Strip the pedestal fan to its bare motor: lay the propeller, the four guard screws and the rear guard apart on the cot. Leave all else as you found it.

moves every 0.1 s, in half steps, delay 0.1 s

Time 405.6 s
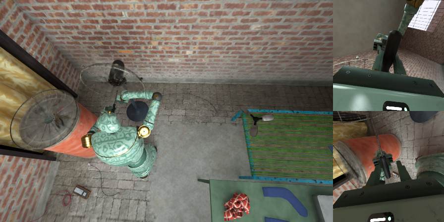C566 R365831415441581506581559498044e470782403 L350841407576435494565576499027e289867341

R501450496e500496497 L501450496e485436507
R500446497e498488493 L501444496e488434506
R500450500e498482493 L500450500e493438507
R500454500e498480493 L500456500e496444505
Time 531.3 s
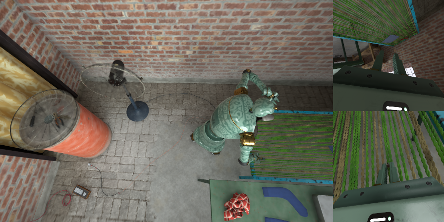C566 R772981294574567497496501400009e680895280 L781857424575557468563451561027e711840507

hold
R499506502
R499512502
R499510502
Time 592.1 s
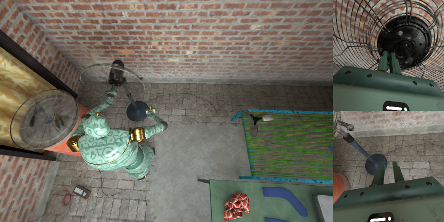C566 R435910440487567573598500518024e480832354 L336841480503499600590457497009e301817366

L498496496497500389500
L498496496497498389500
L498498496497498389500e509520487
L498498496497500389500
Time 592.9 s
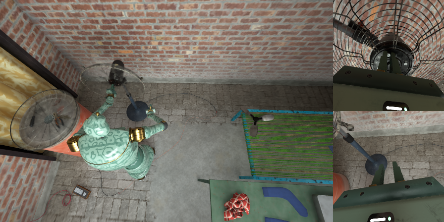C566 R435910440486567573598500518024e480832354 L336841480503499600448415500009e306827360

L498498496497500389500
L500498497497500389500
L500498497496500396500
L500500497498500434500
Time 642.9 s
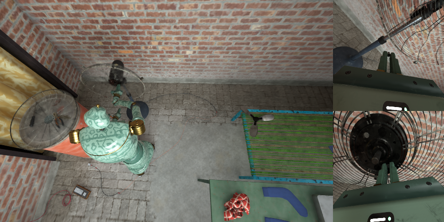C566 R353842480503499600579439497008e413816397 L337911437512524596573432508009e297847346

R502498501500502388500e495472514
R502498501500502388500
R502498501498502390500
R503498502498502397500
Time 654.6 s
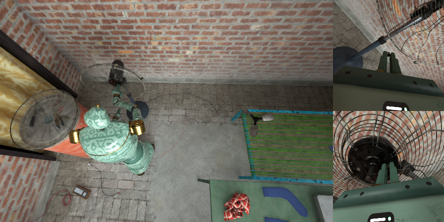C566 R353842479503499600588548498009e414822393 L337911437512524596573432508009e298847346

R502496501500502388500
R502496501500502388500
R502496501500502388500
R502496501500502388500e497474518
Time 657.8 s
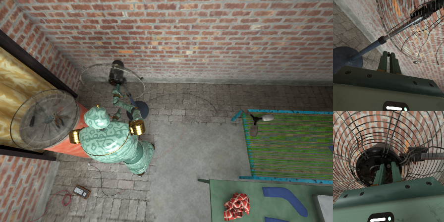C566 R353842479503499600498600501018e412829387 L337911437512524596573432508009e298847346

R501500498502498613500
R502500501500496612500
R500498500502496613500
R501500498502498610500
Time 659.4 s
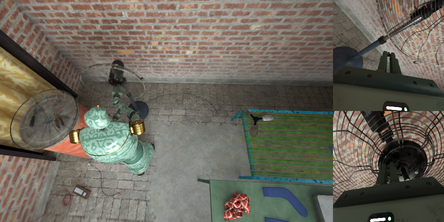C566 R353842479503499600400492503009e409833381 L337911437512524596573432508009e297847346

R502498501500502388500
R502498501500502388500
R502498501500502388500e510488520
R502498501498502390500
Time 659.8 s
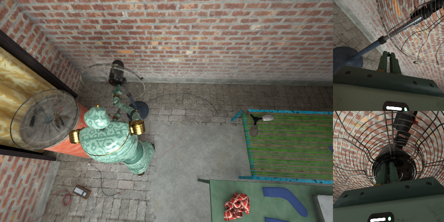C566 R353842479503499600427569503009e411830385 L337911437512524596573432508009e297847346

R502498501500502388500
R503498500500502388500
R503498500500504388500e507482520
R504498501500504388500
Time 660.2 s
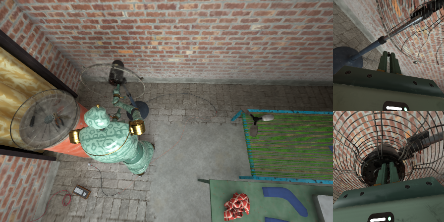C566 R353842479502499600502600501009e413828389 L337911437512524596573432508009e297847346

R504498501500502388500
R504498501500502388500
R504496501500504388500
R504496501500504388500e500476517
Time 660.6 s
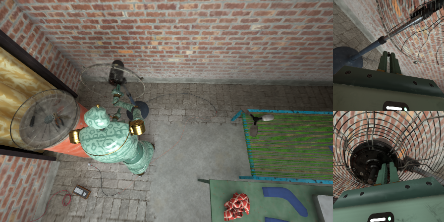C566 R353842479502499600576565499009e414824392 L337911437512524596573432508009e297847346

R503496502500502388500
R503496502501502390500
R503496502500502391500
R502496501500502388500e499474519
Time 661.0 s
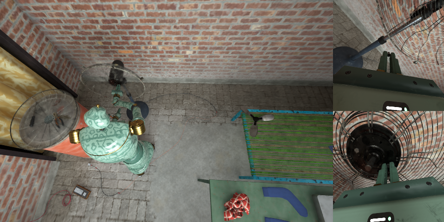C566 R353842479503499600599487497009e414820395 L337911437512524596573432508009e297847346

R502496501500502388500
R502496501500502388500
R502498501498502390500
R502498501500502388500
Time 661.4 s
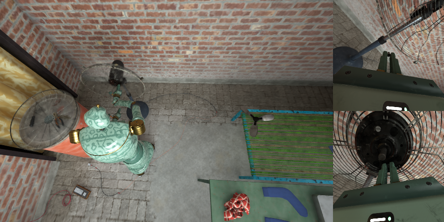C566 R353842479503499600557418497009e413814398 L337911437512524596573432508009e297847346

R502498501500502388500e491470513
R502498501498502397500
R502498501497502436500
R502498501499500477500
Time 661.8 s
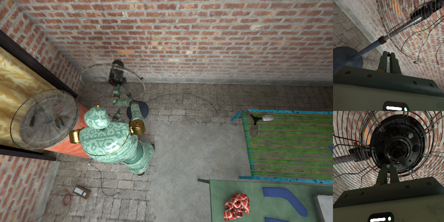C566 R353842479503499600483401499009e411809400 L337911437512524596573432508009e297847346

hold
hold
R502498501500500547510
R502498501501498594509
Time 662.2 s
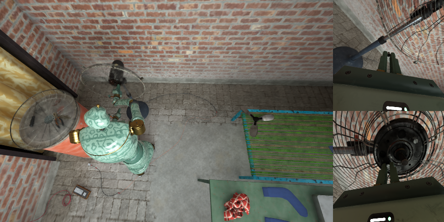C566 R353842479502499600483402499009e412810400 L337911437512524596573432508009e297847346

R502500501500498612500
R500502500502498610500
R500500500503498611500
R500500497503498611500e504520488
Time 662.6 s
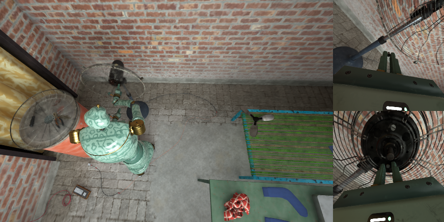C566 R353842479503499600560420498018e413816397 L337911437512524596573432508009e297847346

R500498497503496611500
R500498500502496613500
R503500500500498612500
R501500498502498610500
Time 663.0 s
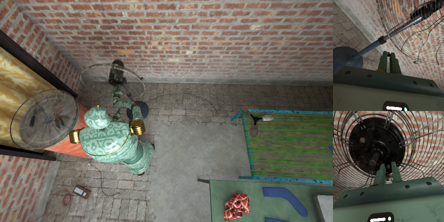C566 R353842479502499600600492498018e414821395 L337911437512524596573432508009e297847346

R500500500503498611500
R500500500503498611500e496514485
R500500497502498613500
R500498497502498610500
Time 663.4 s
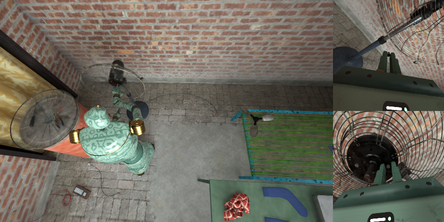C566 R353842479503498600573569499018e414825391 L337911437512524596573432508009e297847346

R501498498502496610500
R500498500502496610500
R500500500502498613500
R501500498500498612500e492510487
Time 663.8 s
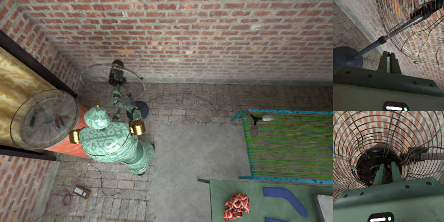C566 R353842479502499600498600501018e412829387 L337911437512524596573432508009e297847346

R501500498502498610500
R502498501502498610500
R500500500502498613500
R498498499502498613500
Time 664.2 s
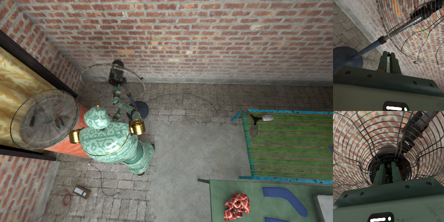C566 R353842479503499600424565503018e410831384 L337911437512524596573432508009e298846346

R501500498502498610500
R501498498503498611500e497510490
R501498498503496611500
R500498500502496603500
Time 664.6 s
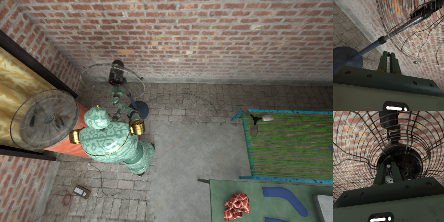C566 R353842479503499600401488503018e409834381 L337911437512524596573432508009e297847346

R500500500500498564500
R500500500500500524500
hold
hold
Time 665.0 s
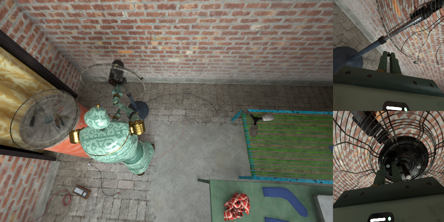C566 R353842479503499600414450502018e408834380 L337911437512524596573432508009e297847346

R501500498500500453482
R501500498499502406500
R500498500498502390500
R500498500500502388500e511488518
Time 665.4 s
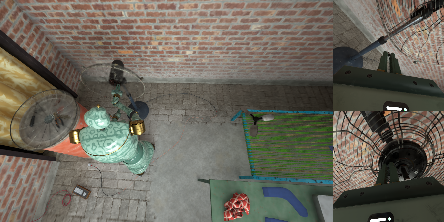C566 R353842479503499600400492503009e409833381 L337911437512524596573432508009e297847346

R501498498500502388500
R501498498500502388500
R503498500500502388500
R503498500500502388500e509484519
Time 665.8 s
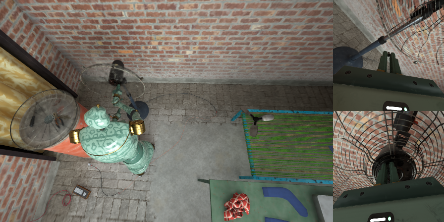C566 R353842479502499600427569503009e411831384 L337911437512524596573432508009e297847346

R503498500500504388500
R503498500500504388500
R503498500498502390500
R503498500498502390500e509484521
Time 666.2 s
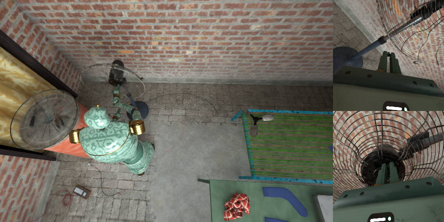C566 R353842479503499600503600501009e413828388 L337911437512524596573432508009e298847346

R503498500500502388500
R503498500500502388500
R503496500500502388500
R503496500500504388500
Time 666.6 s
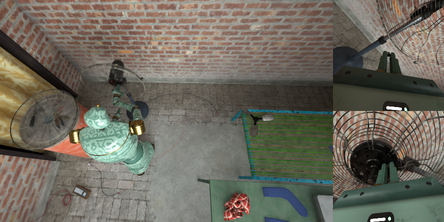C566 R353842479502499600569572499009e414825391 L337911437512524596573432508009e297847346

R503496500501502390500e500476520
R503496500500502391500
R503496500500502388500
R503496500500502388500
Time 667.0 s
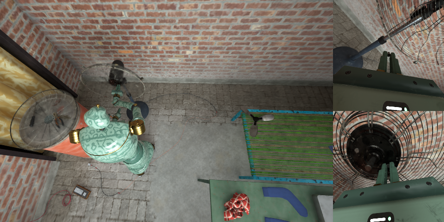C566 R353842479503499600599487497009e414819395 L337911437512524596573432508009e297847346

R503496500500502388500
R502496501500502388500e495472516
R502498501500502391500
R502498501498502390500
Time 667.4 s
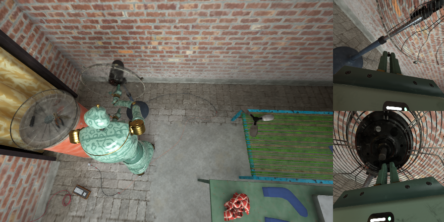C566 R353842479503499600565424497009e413816398 L337911437512524596573432508009e297847346

R502498501498502390500
R502498501499502396500
R502498501500500436500
R502498501499500477500
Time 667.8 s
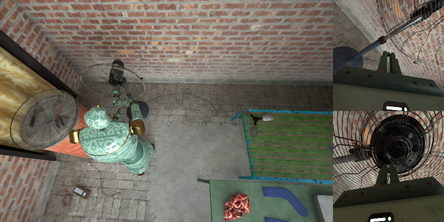C566 R353842479503498600489401499009e412811400 L337911437512524596573432508009e297847346

hold
hold
R502498501500500547510e501504498
R502498501501498594509
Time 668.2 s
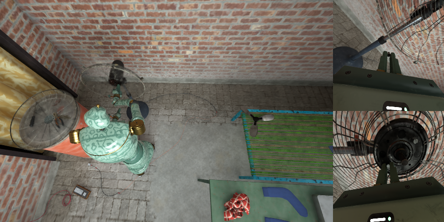C566 R353842479503499600483402499009e412811400 L337911437512524596573432508009e297847346

R502498501502498610500
R501502498502496613500
R500500497503496611500
R500500497502498610500
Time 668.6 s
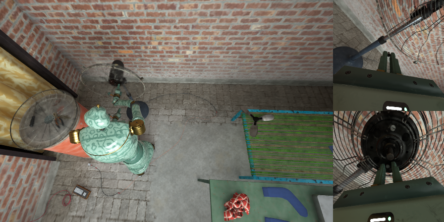C566 R353842479503499600552415498018e414815398 L337911437512524596573432508009e297847346

R501500498502498610500e501518486
R500500500502498613500
R500500500502498613500
R501500498503498611500
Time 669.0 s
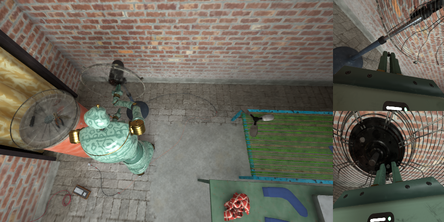C566 R353842479503499600600492497018e414821394 L337911437512524596573432508009e298847346

R501498498503496611500
R498498499502496610500
R500500500502498610500e497516488
R501500498502498610500
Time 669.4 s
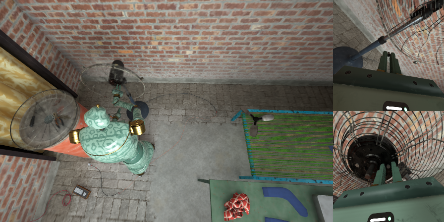C566 R353842479502499600573569499018e414825391 L337911437512524596573432508009e297847346

R501498498502498610500
R500498500502498613500
R500498500502498613500
R501500498502498610500e495512486
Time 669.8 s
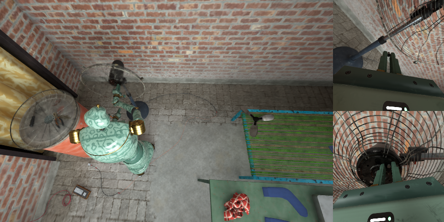C566 R353842479503499600508600501018e413828388 L337911437512524596573432508009e297847346

R501500498502498610500
R500498500502498613500
R500500500502496613500
R500500500503496611500
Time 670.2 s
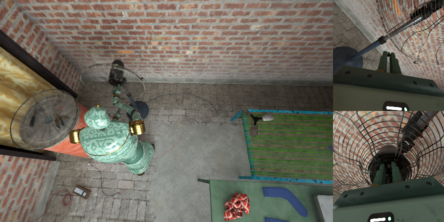C566 R353842479503499600424565503018e411832383 L337911437512524596573432508009e297847346

R501500498502498610500
R501498498500498612500e494506488
R500498497502498613500
R500498500502498603500
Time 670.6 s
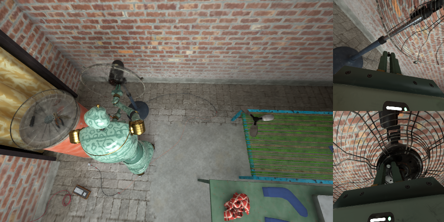C566 R353842479503499600401487503018e409833380 L337911437512524596573432508009e297847346

R500500500500498564500
hold
R501500498502500504500
hold
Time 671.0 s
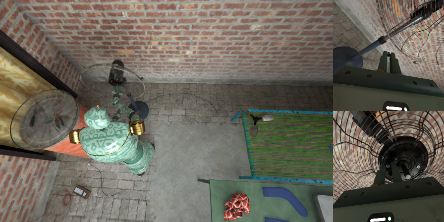C566 R353842479503499600413450502018e408834379 L337911437512524596573432508009e297847346

R500500500500500500500
R500498500499500492482
R502498501500500453500
R503498500499502413500
